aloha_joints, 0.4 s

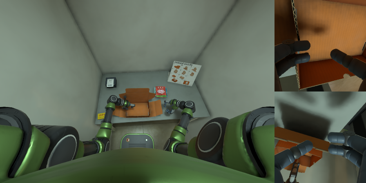R joints 35 -8 96 55 -84 123, 399 -277 882, -5 46 -89, -89 -42 -17, 23, tips 0 -21 129, 12 20 130, -12 20 130. L joints -2 -6 89 58 -83 85, 422 74 850, 3 -30 -95, 1 -95 30, 32, tips 0 25 129, 12 -24 130, -12 -24 131. Torso joints 755. Base. Head 0 60. Camera 98 -1 1744, 50 0 -87, 0 -100 0
[-0.037, -0.102, 1.554, 1.010, -1.450, 1.478, 0.25, 0.000, 0.025, 0.129, 0.012, -0.024, 0.130, -0.012, -0.024, 0.131, 0.613, -0.140, 1.671, 0.962, -1.466, 2.144, 0.19, 0.000, -0.021, 0.129, 0.012, 0.020, 0.130, -0.012, 0.020, 0.130, 0.755, 0.000, 0.000, 0.000, -0.001, 1.047]

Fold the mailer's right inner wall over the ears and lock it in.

[-0.032, -0.104, 1.538, 1.024, -1.446, 1.464, 0.27, 0.000, 0.024, 0.130, 0.012, -0.027, 0.132, -0.012, -0.026, 0.132, 0.629, -0.109, 1.530, 0.966, -1.414, 2.039, 0.19, 0.000, -0.021, 0.129, 0.012, 0.020, 0.131, -0.012, 0.021, 0.130, 0.755, 0.000, 0.000, 0.000, -0.002, 1.047]
